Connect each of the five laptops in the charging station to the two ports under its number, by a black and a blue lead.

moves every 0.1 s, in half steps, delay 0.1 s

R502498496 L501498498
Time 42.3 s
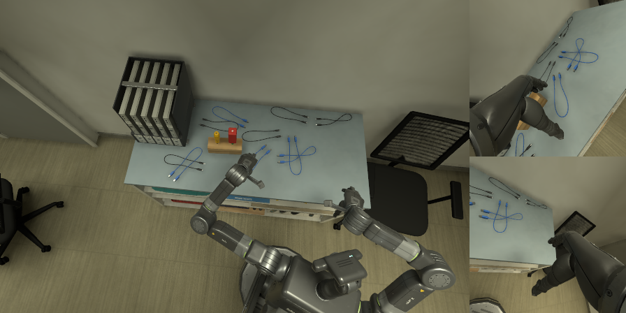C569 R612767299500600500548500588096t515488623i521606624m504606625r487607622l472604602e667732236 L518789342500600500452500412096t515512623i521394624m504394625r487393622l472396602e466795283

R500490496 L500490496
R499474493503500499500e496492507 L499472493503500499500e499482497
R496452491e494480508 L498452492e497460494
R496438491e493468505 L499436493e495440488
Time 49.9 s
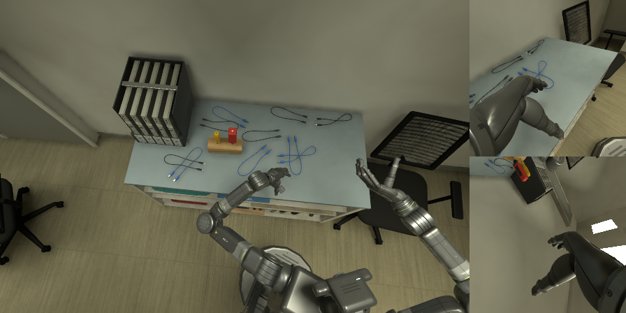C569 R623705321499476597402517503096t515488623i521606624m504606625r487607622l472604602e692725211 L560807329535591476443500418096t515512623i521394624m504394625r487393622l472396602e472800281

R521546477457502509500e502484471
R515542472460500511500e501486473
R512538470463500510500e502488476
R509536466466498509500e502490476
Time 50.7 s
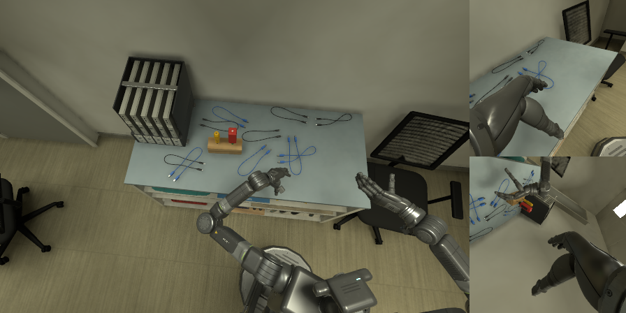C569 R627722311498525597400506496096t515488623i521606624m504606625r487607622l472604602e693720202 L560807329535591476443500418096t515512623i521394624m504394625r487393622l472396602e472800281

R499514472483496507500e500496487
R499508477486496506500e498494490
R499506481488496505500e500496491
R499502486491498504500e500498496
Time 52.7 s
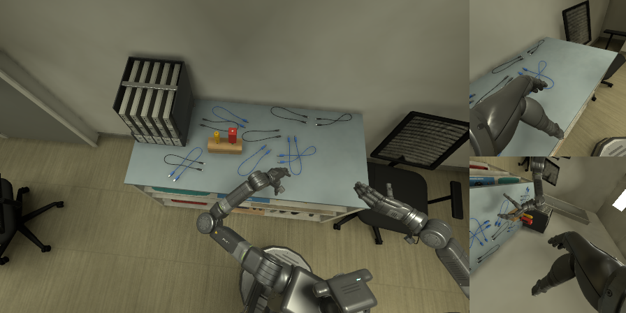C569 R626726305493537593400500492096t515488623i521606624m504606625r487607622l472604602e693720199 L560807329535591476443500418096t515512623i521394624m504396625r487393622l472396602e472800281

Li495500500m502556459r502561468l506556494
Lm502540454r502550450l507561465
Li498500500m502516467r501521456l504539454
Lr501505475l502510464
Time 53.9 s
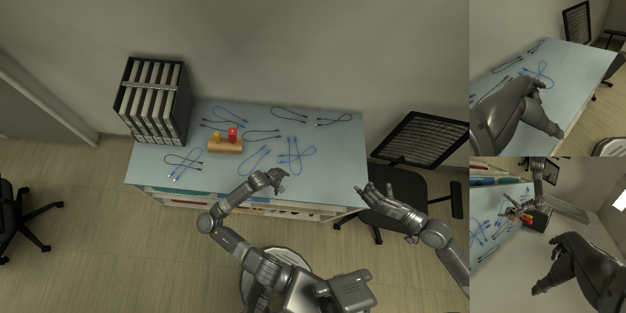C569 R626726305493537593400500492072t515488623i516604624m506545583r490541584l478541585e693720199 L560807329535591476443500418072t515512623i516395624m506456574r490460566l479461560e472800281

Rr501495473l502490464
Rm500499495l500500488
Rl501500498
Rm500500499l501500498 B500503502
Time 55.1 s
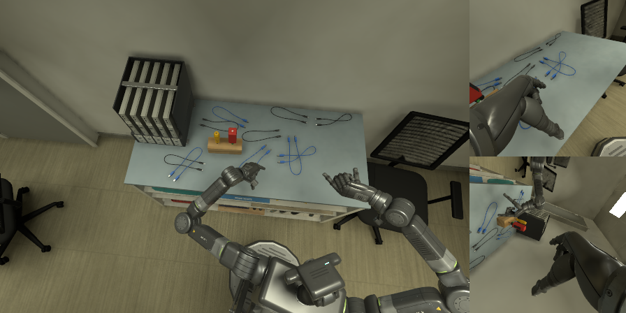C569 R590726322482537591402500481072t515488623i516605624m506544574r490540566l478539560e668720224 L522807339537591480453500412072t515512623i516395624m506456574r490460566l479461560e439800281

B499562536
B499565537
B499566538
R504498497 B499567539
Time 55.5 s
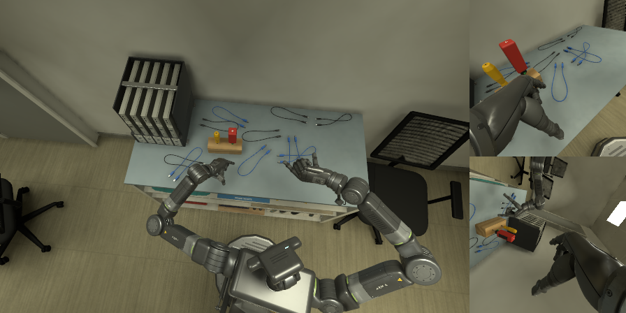C569 R547726337471537589405500469072t515488623i516606624m506544574r490540566l478539560e640720246 L477807345539591484464500407072t515512623i516395624m506456574r490460566l479461560e407800278

B499564537
B499560535
B499557533
B500551530
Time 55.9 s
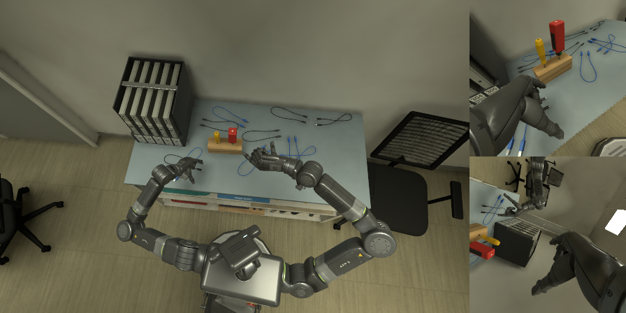C569 R515726344464537586408500461072t515488623i516606624m506544574r490540566l478539560e612720264 L444808346541590488472500404072t515512623i516395624m506456574r490460566l479461560e377800271

B500545526
B500537522
B500529518
B500521513
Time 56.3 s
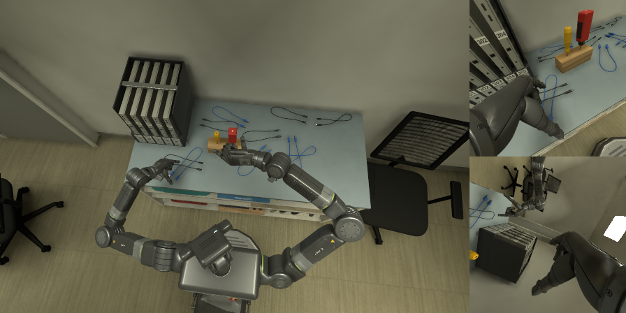C569 R489726347458537583411500454072t515488623i516606624m506544574r490540566l478539560e593720274 L418808344542590491479500402072t515512623i516395624m506456574r490460566l479461560e358800266

B500512507
hold
hold
hold
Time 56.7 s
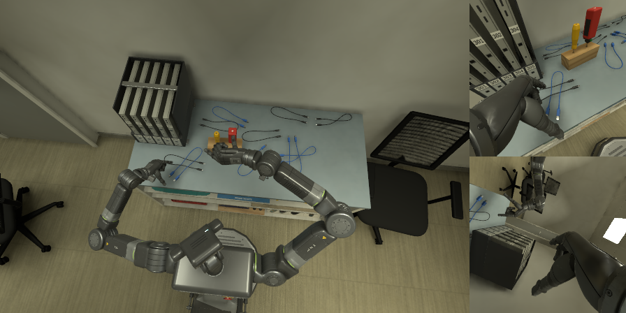C569 R487726347457537583411500454072t515488623i516606624m506544574r490540566l478539560e590720276 L416807344541591491480500402072t515512623i516395624m506456574r490460566l479461560e354800265

hold
hold
hold
hold
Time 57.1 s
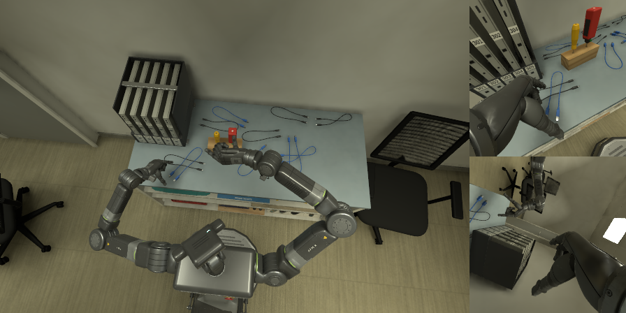C569 R486726347457537582411500454072t515488623i516606624m506544574r490540566l478539560e589720276 L416808344542590491480500402072t515512623i516395624m506456574r490460566l479461560e354800264

hold
L523510508t500498501i500502501
L546526520t500493501i500507501
L579546535t500488501i500511501
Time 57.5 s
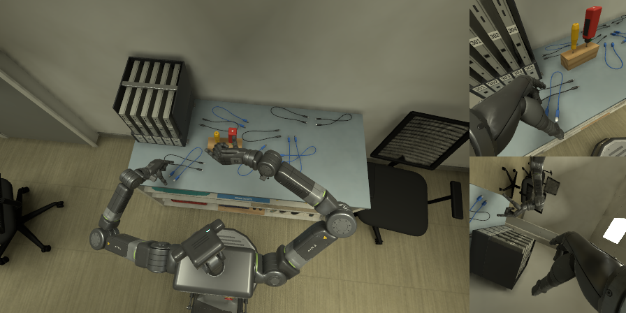C569 R486726347457537583411500454072t515488623i516606624m506544574r490540566l478539560e589720276 L421811346541591491480500402066t515509624i516400625m506456574r490460566l479461560e355801267

L601558545t500486501i500512501
L616566551i499513492
L614566550502502501500i500513487
L594554541t500499497i501512483
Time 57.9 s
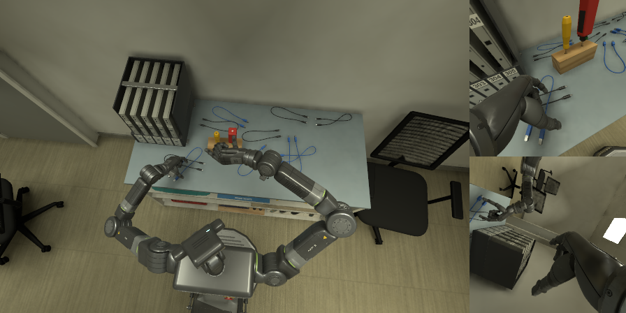C569 R486726348457537582411500454072t515488623i516606624m506544574r490540566l478539560e589720276 L441823356541591490479499402044t515496625i515418616m506456574r490460566l479461560e368812281

L569540528t500496493i501510489
L537520515t500490486i501510495
Lt500489484i501510499
Lt501490488i501505500
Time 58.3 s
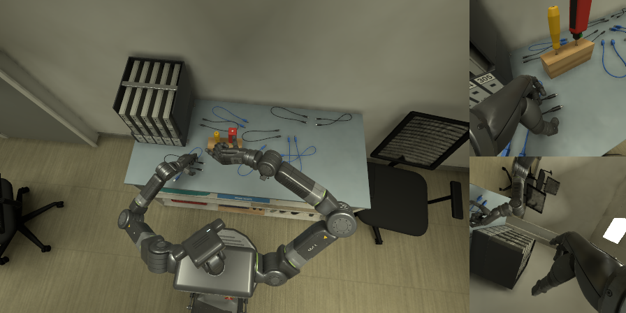C569 R486726347457537582411500454072t515488623i516606624m506544574r490540566l478539560e589720276 L448827359541591491479500402029t516486612i517429608m506456574r490460566l479461560e375817286

Lt501491494i501505500
Lt501490498
Lt500495499i500503499
Lt500492497i501510495m500500498r500499498l500500498
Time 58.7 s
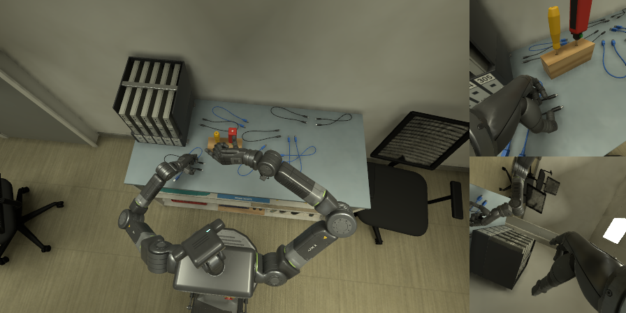C569 R486726347457537582411500454072t515488623i516606624m506544574r490540566l478539560e589720276 L448827359541591491479500402015t517475606i518434607m506456574r490460566l479461560e375817286

L502496496t500501500i499500500m501500500r500500499l501500500
Lt501498500i500498501m500500501
Lt501497500i500501501m500500501l501500500
Lt501488496i502511495m500500497r500500497l500500498
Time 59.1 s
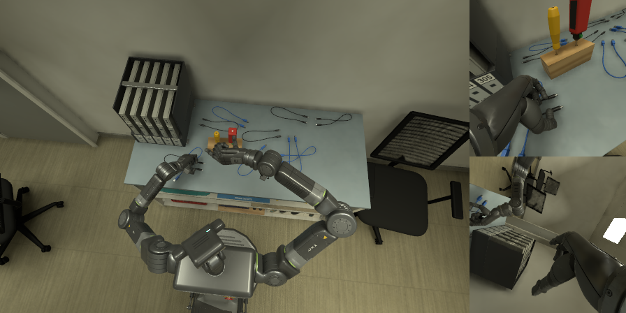C569 R486726347457537582411500454072t515488623i516606624m506544574r490540566l478539560e589720276 L448827359541591491479500402012t517473606i518435607m506457574r490460566l479461559e375817286

Lt500499500i499500500m499500500r500500501l499500500
Li499495502m500500501r500500501l500500501
L504506497
L511522497t500503501
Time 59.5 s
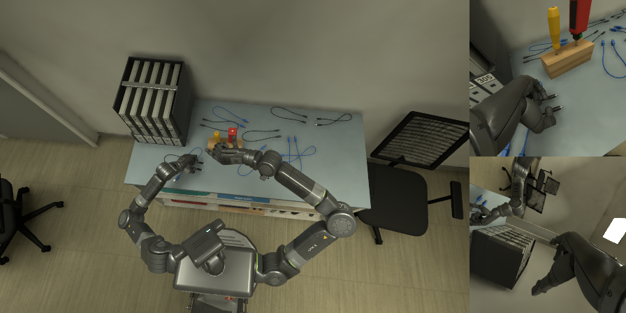C569 R486726347457537582411500454072t515488623i516606624m506544574r490540566l478539560e589720276 L448828359541591491479500402010t517471606i518435608m506457574r490460566l479461559e375817286

L516538495500502500500
L519546494
L516542495
L512536495500502500500
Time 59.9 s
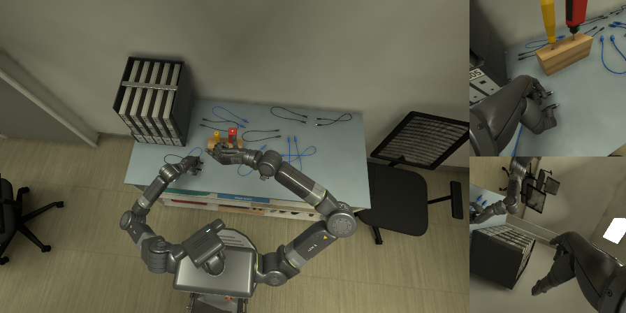C569 R486726347457537582411500454072t515488623i516606624m506544574r490540566l478539560e589720276 L452836358541591491478500402012t517472606i517434608m506457574r490460566l479461560e377820284

L509528496
L506522497
L504514497
L503506499
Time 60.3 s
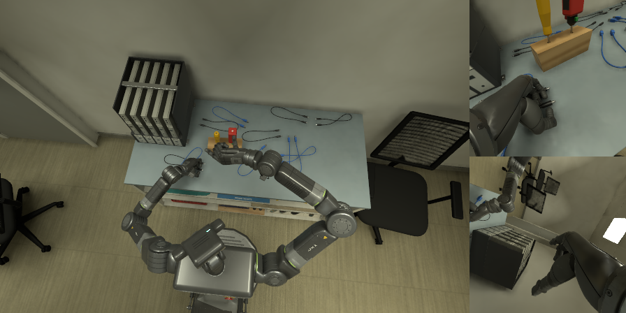C569 R486726347457537582411500454072t515488623i516606624m506544574r490540566l478539560e589720276 L453840358541591490477500403011t517472606i518435608m506457574r490460566l479461560e377822282

L501504498i500499500
hold
hold
hold
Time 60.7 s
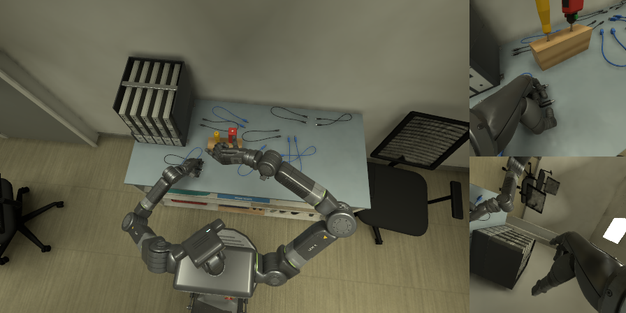C569 R486726347457537582411500454072t515488623i516606624m506544574r490540566l478539560e589720276 L453841358541591490477500403012t517472606i518434608m506457574r490460566l479461560e378822282

hold
hold
hold
L501500498t500498500i500503500
